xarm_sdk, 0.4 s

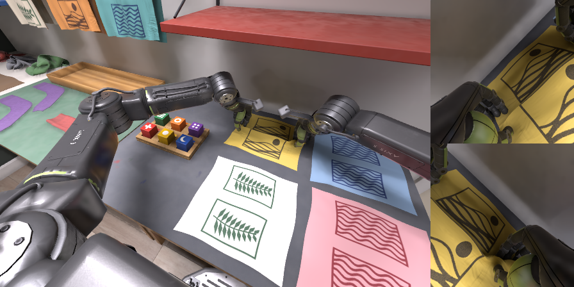R 588 -44 14, 0 0 -100, 99 14 0, 14, tips 17 40 120, 21 65 124, 4 73 124, -12 69 122, -28 71 109. L 594 160 14, 1 -1 -100, -98 22 -1, 22, tips 16 -32 123, 21 -68 124, 4 -72 125, -12 -68 122, -28 -70 109. Base. Head 25 45. Camera 96 35 427, 64 30 -71, 42 -91 0
right.set_servo_cartesian([587.6, -44.2, 13.9, 179.9, 0.3, 98.0])
right.set_gripper_position(121)
right.move_thumb(16.5, 40.3, 120.1)
right.move_index(20.9, 64.6, 123.6)
right.move_middle(4.4, 73.4, 124.5)
right.move_ring(-12.2, 69.3, 121.8)
right.move_little(-27.5, 71.3, 109.3)
left.set_servo_cartesian([594.1, 159.8, 14.0, -179.5, -0.3, -102.7])
left.set_gripper_position(199)
left.move_thumb(15.9, -32.4, 122.6)
left.move_index(21.1, -67.9, 124.5)
left.move_middle(4.3, -71.7, 124.6)
left.move_ring(-12.4, -68.2, 122.0)
left.move_little(-28.0, -69.9, 109.3)
base.move(0.0, 0.0, 0.0)
head.move(25.0, 45.0)

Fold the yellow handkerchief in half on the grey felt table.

right.set_servo_cartesian([586.5, -44.7, 9.5, 180.4, 0.3, 98.0])
right.set_gripper_position(17)
right.move_thumb(16.4, 43.9, 119.9)
right.move_index(20.9, 59.7, 122.7)
right.move_middle(4.4, 64.8, 123.5)
right.move_ring(-12.2, 63.2, 121.8)
right.move_little(-27.6, 65.2, 109.3)
left.set_servo_cartesian([593.0, 161.0, 9.4, -179.9, -0.2, -102.6])
left.set_gripper_position(8)
left.move_thumb(16.9, -44.9, 119.0)
left.move_index(20.1, -59.2, 122.3)
left.move_middle(4.3, -63.7, 123.6)
left.move_ring(-12.4, -64.9, 122.0)
left.move_little(-27.6, -65.9, 109.4)
base.move(0.2, 0.0, 0.0)
